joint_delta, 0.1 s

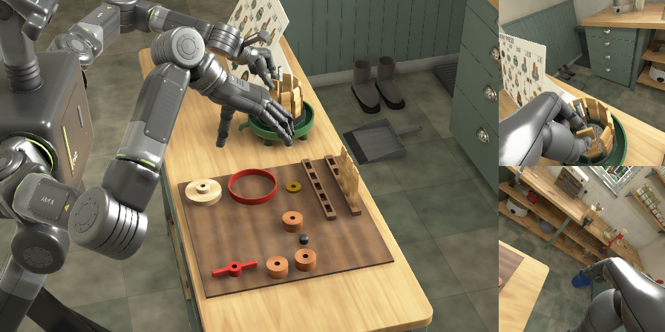R joints 111 44 -64 101 -102 104 -134, 457 -204 514, 7 -5 -100, 99 9 7, 96, tips 15 -12 123, 21 106 124, 4 106 125, -13 107 122, -28 104 102. L joints 51 79 -58 108 40 -74 115, 476 494 187, 38 -14 -91, -30 -95 1, 0, tips 15 -37 124, 16 -55 125, 7 -45 63, -10 -42 56, -22 -42 51. Torso joints 384. Base. Camera 524 -1361 1357, -5 79 -62, 100 4 -4

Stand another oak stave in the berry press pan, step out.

Rt500500500 L488494494499485506515500t501490496i501511496m500500500r500500500l500500500 B500500500
